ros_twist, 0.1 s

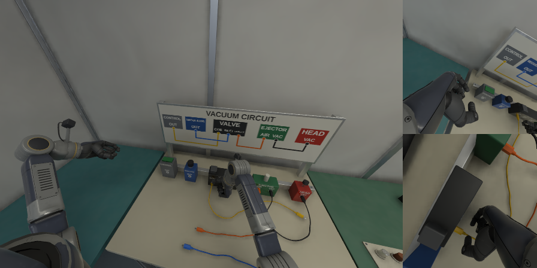R 546 40 59, 17 78 -60, 0 -61 -79, 14, tips 17 26 107, 17 67 108, 7 44 68, -10 42 59, -22 41 54. L 471 463 274, 25 -78 -57, -83 -48 28, 15, tips 17 -26 106, 17 -68 108, 6 -43 74, -10 -40 66, -21 -39 60. Base. Camera 120 20 681, 80 17 -57, 21 -98 0

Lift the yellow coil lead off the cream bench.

right_twist: {linear: {x: -0.175, y: 0.009, z: 0.005}, angular: {x: -0.89, y: -0.12, z: 0.26}}
right_gripper: {position: 0.015}
right_thumb: {thumb_x: 0.000, thumb_y: 0.000, thumb_z: 0.000}
right_index: {index_x: 0.000, index_y: 0.000, index_z: 0.000}
right_middle: {middle_x: 0.000, middle_y: -0.003, middle_z: 0.018}
right_ring: {ring_x: 0.000, ring_y: 0.000, ring_z: 0.000}
right_little: {little_x: 0.000, little_y: 0.000, little_z: 0.000}
left_twist: {linear: {x: 0.000, y: 0.000, z: 0.000}, angular: {x: 0.00, y: 0.00, z: 0.00}}
left_gripper: {position: 0.015}
left_thumb: {thumb_x: 0.000, thumb_y: 0.000, thumb_z: 0.000}
left_index: {index_x: 0.000, index_y: 0.000, index_z: 0.000}
left_middle: {middle_x: 0.000, middle_y: 0.000, middle_z: 0.000}
left_ring: {ring_x: 0.000, ring_y: 0.000, ring_z: 0.000}
left_little: {little_x: 0.000, little_y: 0.000, little_z: 0.000}
cmd_vel: {linear: {x: 0.000, y: 0.000}, angular: {z: 0.00}}
